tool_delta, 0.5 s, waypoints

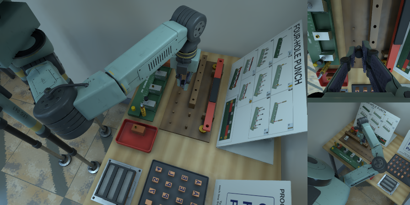R 70 554 422, 1 100 0, 95 -1 -31, 14. Base. Camera 687, -6 85 52, 100 7 0

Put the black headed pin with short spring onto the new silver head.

R512378512501500500486 B500500500
